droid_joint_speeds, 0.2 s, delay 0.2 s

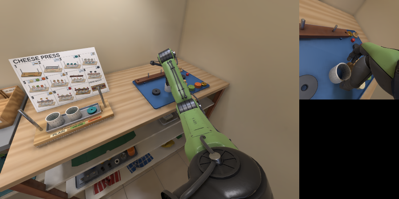R joints 49 42 75 -103 34, 552 -562 943, -11 -5 -99, 44 -90 0, 66, tips 15 6 124, 24 87 126, 6 88 126, -10 40 66. Torso joints 588. Base. Head -38 41. Camera 116 -52 1352, 59 -46 -66, -61 -79 0

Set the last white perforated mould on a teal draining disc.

[-0.08, -0.02, -0.07, 0.12, 0.06, 0.31, 0.000, 0.000, 0.000, 0.000, 0.000, 0.000, 0.000, 0.000, 0.000, 0.000, 0.000, 0.000, 0.000, 0.000, 0.000, 0.00, 0.00, 0.00]
